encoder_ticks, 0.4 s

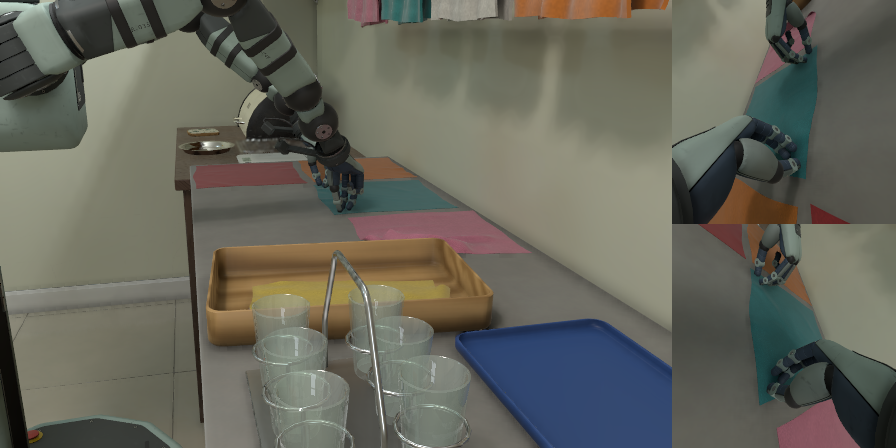R joints 115 8 23 86 0 -2 -44, 591 -66 13, 1 0 -100, 76 65 1, 8, tips 12 29 104, 20 50 105, 5 50 105, -8 34 55. L joints 111 21 26 79 -3 -16 -64, 606 138 13, 1 -1 -100, -64 77 -2, 7, tips 12 -30 104, 20 -50 106, 5 -50 105, -8 -34 56. Torso joints 675. Base. Camera 239 -1210 342, 27 92 -29, 96 -28 0
3353,2145,2312,3024,2043,2024,1545,8,12,29,104,20,50,105,5,50,105,-8,34,55,3307,2289,2340,2942,2015,1862,1315,7,12,-30,104,20,-50,106,5,-50,105,-8,-34,56,675,0,0,2048

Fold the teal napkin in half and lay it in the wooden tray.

3387,2155,2309,3129,2047,2091,1550,9,13,27,105,20,50,105,6,50,105,-8,34,55,3353,2322,2317,3061,2014,1926,1300,9,14,-27,105,20,-49,105,5,-50,105,-8,-34,56,674,0,0,2048
